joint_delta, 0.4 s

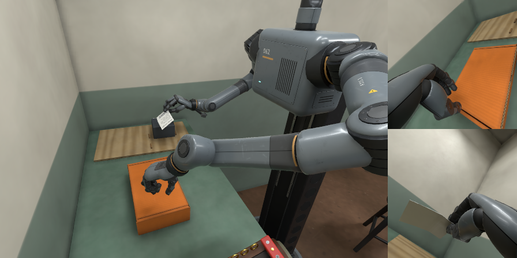R joints -43 40 -4 118 53 33 -20, 424 -413 1043, 89 -4 -46, 46 -1 89, 0, tips 16 40 123, 24 51 125, 6 50 124, -13 42 57. L joints 62 64 -90 111 41 -29 52, 564 100 1013, -1 -8 -100, -82 58 -3, 26, tips 17 -26 123, 25 -68 125, 6 -68 124, -13 -40 66. Torso joints 828. Base. Camera 642 586 1495, -31 -82 -48, -94 34 2

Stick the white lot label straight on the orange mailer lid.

R547367434556493405355501t504526487i499484493m500486492r500499500 L500500500499501500500501t500501500i500500500m500500500r500500500 B500500500
